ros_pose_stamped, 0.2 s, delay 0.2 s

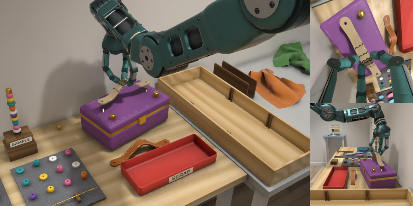R 593 -221 172, -10 1 -99, -39 92 5, 23, tips 0 -14 153, 27 16 154, -13 7 152. Base. Camera -95 508 754, 51 -66 -56, -78 -63 3
pose: {position: {x: 0.5930, y: -0.2214, z: 0.1719}, orientation: {x: 0.202, y: -0.978, z: -0.015, w: 0.050}}
gripper: {position: 0.0228}
thumb: {thumb_x: 0.0000, thumb_y: -0.0135, thumb_z: 0.1529}
index: {index_x: 0.0269, index_y: 0.0155, index_z: 0.1543}
middle: {middle_x: -0.0126, middle_y: 0.0073, middle_z: 0.1524}
base: {forward: 0.0000, left: 0.0000, turn_left: 0.000}

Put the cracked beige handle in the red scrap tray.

pose: {position: {x: 0.5704, y: -0.2148, z: 0.1729}, orientation: {x: 0.193, y: -0.980, z: -0.016, w: 0.051}}
gripper: {position: 0.0190}
thumb: {thumb_x: 0.0000, thumb_y: -0.0128, thumb_z: 0.1524}
index: {index_x: 0.0229, index_y: 0.0135, index_z: 0.1533}
middle: {middle_x: -0.0119, middle_y: 0.0066, middle_z: 0.1521}
base: {forward: 0.0001, left: 0.0000, turn_left: 0.000}
